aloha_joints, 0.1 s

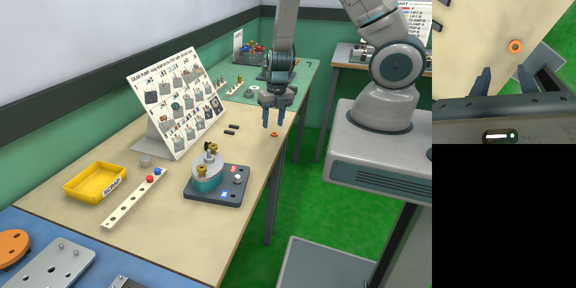R joints 7 35 -11 140 51 8 -16, 365 -93 70, 0 0 -100, -78 -63 0, 47. Torso joints 616. Base. Camera 177 831 550, 34 -78 -52, -92 -40 0
[0.115, 0.615, -0.198, 2.441, 0.893, 0.148, -0.274, 0.42, 0.616, 0.000, 0.000, 0.000]

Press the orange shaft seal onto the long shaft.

[0.253, 0.661, -0.155, 2.405, 0.871, 0.122, -0.350, 0.42, 0.616, 0.000, 0.000, 0.000]
